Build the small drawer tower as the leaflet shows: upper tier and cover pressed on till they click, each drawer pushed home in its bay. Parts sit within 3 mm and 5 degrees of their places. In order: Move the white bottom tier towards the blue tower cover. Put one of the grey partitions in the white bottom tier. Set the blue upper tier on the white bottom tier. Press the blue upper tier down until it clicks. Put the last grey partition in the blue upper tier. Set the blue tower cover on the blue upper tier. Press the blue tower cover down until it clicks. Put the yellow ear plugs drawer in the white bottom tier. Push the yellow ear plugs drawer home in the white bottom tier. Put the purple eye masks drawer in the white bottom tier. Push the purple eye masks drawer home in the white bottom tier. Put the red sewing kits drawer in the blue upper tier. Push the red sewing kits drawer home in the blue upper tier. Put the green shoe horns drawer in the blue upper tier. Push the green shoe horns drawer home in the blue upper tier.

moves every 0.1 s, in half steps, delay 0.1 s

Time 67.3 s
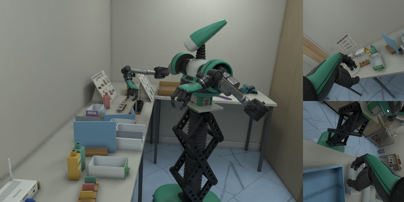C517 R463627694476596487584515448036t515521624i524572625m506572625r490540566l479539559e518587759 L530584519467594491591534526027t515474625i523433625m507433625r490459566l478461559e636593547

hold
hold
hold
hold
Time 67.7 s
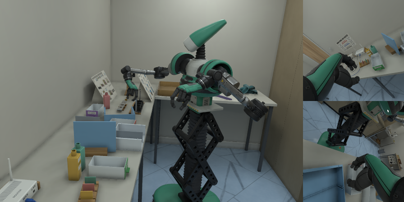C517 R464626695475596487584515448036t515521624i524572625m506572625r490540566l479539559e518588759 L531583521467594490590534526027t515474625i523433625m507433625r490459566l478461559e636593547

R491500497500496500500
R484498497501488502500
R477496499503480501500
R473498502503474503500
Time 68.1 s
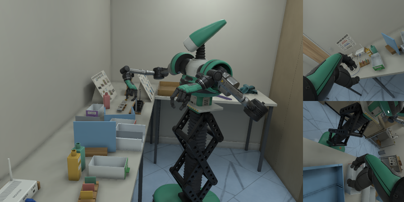C517 R460626694476596486588516455036t515521624i524572625m506572625r490540566l479539559e514590755 L531583520467594490590534526027t515474625i523433625m507433625r490459566l478461559e636593547

R483502514503468503500e481492487
R500506532504466505500e495474510
R516512550504466505500e516468531
R529524558504466505500
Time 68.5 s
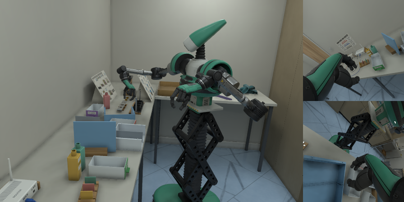C517 R459628700477596482596519479036t515521624i524572625m506572625r490540566l479539559e513586756 L531583520467594491590534526027t515474625i523433625m507433625r490459566l478461559e636593547

R531536557504466505500
R527548550501468504500
R520558538501470504500
R513558527503474503500
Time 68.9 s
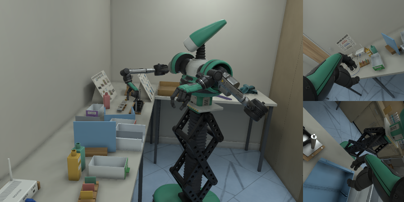C517 R465636709478595478597523500036t515521624i524572625m506572625r490540566l479539559e519580763 L531583520467594490590534526027t515474625i523433625m507433625r490459566l478461559e636593547

R508548518503480501500
R506534511501486502500
R503518503
hold
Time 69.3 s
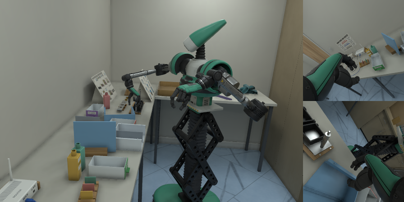C517 R467646713479595476596524513036t515521624i524572625m506572625r490540566l479539559e520581763 L531583520467594490590534526027t515474625i523433625m507433625r490459566l478461559e636593547

hold
hold
R501508502
R501520502
R503534501500498500500
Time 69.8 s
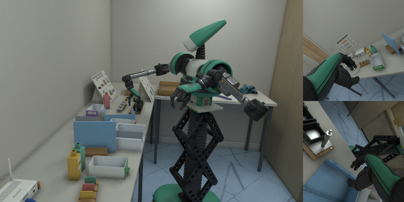C517 R467647713479595476596524513036t515521624i524572625m506572625r490540566l479539559e520582763 L531583520467594490590534526027t515474625i523433625m507433625r490459566l478461559e636593547

R503546501
R503552501
R501554502
R500548500
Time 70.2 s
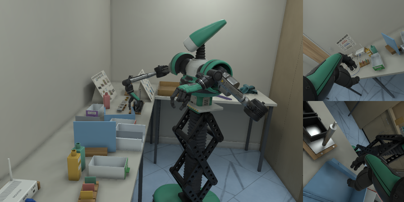C517 R467659713480595476596524514036t515521624i524572625m506572625r490540566l479539559e520587761 L531583520467594490590534526027t515474625i523433625m507433625r490459566l478461559e636593547

R500540500502500499500
R501528502
R502516499
R501508502
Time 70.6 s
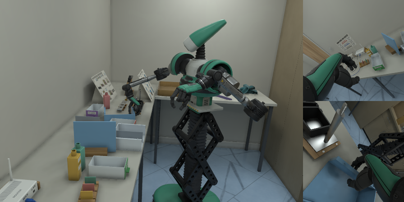C517 R467665713480595476596524514036t515521624i524572625m506572625r490540564l479539559e520590759 L531583520467594490590534526027t515474625i523433625m507433625r490459566l478461559e636593547

Rr500500503
hold
Rt500503500i500497500m500497500
Rt500505500i500495500m500495500r500500503
Ri500495500m500495500
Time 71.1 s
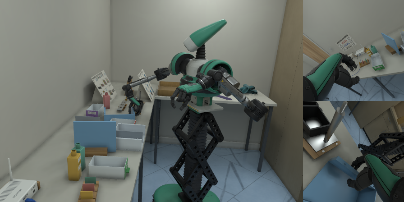C517 R467665713480595476596524514030t515524624i524569626m506569625r490540564l479539559e520590759 L531583520467594491590534526027t515474625i523433625m507433625r490459566l478461559e636593547

Rt500504500i500495500m500495500
Rt500504500i500495500m500495500
Ri500495500m500495500
Rt500504500i500494500m500495500
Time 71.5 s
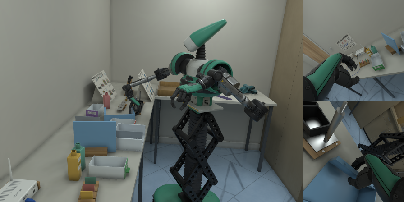C517 R467665713480595476596524514019t515529624i524563626m506563625r490540564l479539559e520590759 L531583520467594491590534526027t515474625i523433625m507433625r490459566l478461559e636593547

Rt500504500i500494500m500495500
Rt500504500i500494500m500495500
Rt500504500i500499500m500495500
Rt500504500m500500499
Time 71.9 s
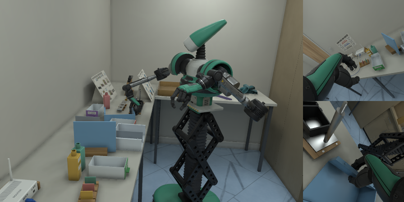C517 R467665713480595476596524514011t515533624i524558626m506559626r490540564l479539559e520590759 L531583520467594491590534526027t515474625i523433625m507433625r490459566l478461559e636593547

Rt500504500i500500499m500501499
Rt501508498i499492498m500494498r500501501l500500499
Rt502516494i498488496m499489496r500501499l501500498
Rt503524489i497484494m499486494r500500497l501500497
